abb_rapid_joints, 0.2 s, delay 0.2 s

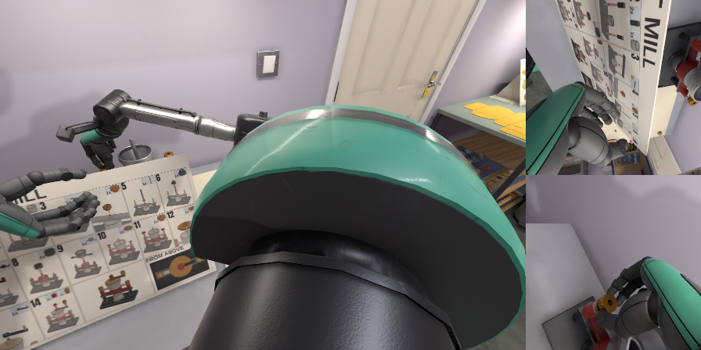R joints 52 61 -43 75 59 -57 18, 599 -467 157, 3 0 -100, 98 -17 3, 21, tips 20 27 125, 19 67 126, 1 59 125, -10 42 62, -22 41 56. L joints 82 -4 -75 66 103 -68 140, 419 -286 283, -27 -95 -17, 1 -18 98, 30, tips 15 -24 124, 21 -69 126, 4 -69 125, -12 -70 122, -28 -72 109. Torso joints 336. Base. Head -73 38. Camera 44 -83 565, 20 -76 -62, -96 -29 4
T_ROB_R: MoveAbsJ [52.0,60.9,-42.8,74.8,58.9,-57.4,17.9], vmax, fine, tool0;
T_ROB_R: g_MoveTo 21.1;
T_ROB_R: Set_thumb [19.7,26.7,124.9];
T_ROB_R: Set_index [18.7,66.9,126.1];
T_ROB_R: Set_middle [1.2,58.7,125.3];
T_ROB_R: Set_ring [-10.2,41.7,62.4];
T_ROB_R: Set_little [-21.8,41.0,56.2];
T_ROB_L: MoveAbsJ [81.8,-4.1,-74.9,66.1,103.2,-67.9,139.9], vmax, fine, tool0;
T_ROB_L: g_MoveTo 29.7;
T_ROB_L: Set_thumb [15.3,-24.3,124.3];
T_ROB_L: Set_index [20.9,-69.2,125.6];
T_ROB_L: Set_middle [4.1,-68.9,125.4];
T_ROB_L: Set_ring [-12.4,-69.8,121.7];
T_ROB_L: Set_little [-27.5,-72.0,109.1];
Set_torso [336.0];
Set_base [0.0,0.0,0.0];
Set_head [-73.3,37.8];

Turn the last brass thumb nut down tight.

T_ROB_R: g_MoveTo 27.8;
T_ROB_R: Set_thumb [7.6,24.6,124.4];
T_ROB_R: Set_index [30.5,65.1,125.5];
T_ROB_R: Set_middle [8.1,68.6,125.1];
T_ROB_R: Set_ring [-10.2,41.7,62.6];
T_ROB_R: Set_little [-21.5,41.0,56.2];
T_ROB_L: g_MoveTo 29.9;
T_ROB_L: Set_thumb [15.2,-24.4,124.0];
T_ROB_L: Set_index [20.9,-68.4,125.1];
T_ROB_L: Set_little [-27.5,-71.9,109.1];
